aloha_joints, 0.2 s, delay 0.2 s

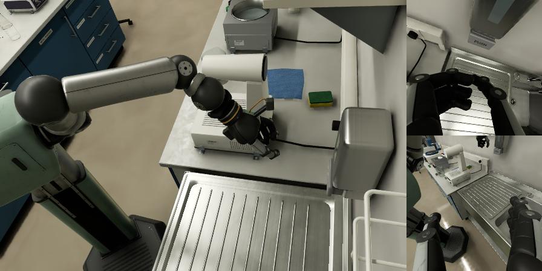R joints 88 48 -58 94 -74 49 147, 513 -81 1355, -20 87 -45, 98 21 -2, 126, tips 0 -75 145, 23 74 147, 0 74 147, -23 74 147. L joints 137 0 103 103 49 6 -53, 491 679 1307, 46 43 -77, 83 -53 20, 0, tips 0 0 145, 23 -11 108, 0 -12 109, -23 -11 108. Torso joints 845. Camera 894 411 1997, -62 16 -77, 45 87 -18
[2.388, 0.008, 1.789, 1.789, 0.861, 0.102, -0.920, 0.00, 0.000, 0.000, 0.145, 0.023, -0.011, 0.108, 0.000, -0.012, 0.109, -0.023, -0.011, 0.108, 1.541, 0.832, -1.007, 1.633, -1.285, 0.862, 2.563, 1.00, 0.000, -0.075, 0.145, 0.023, 0.074, 0.147, 0.000, 0.074, 0.147, -0.023, 0.074, 0.147, 0.845]

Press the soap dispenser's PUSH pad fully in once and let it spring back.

[2.182, 0.046, 1.924, 1.766, 0.620, -0.275, -0.803, 0.00, 0.000, 0.000, 0.145, 0.023, -0.011, 0.108, 0.000, -0.012, 0.108, -0.023, -0.011, 0.108, 1.540, 0.834, -1.005, 1.637, -1.283, 0.862, 2.565, 1.00, 0.000, -0.075, 0.145, 0.023, 0.074, 0.147, 0.000, 0.074, 0.147, -0.023, 0.074, 0.147, 0.845]
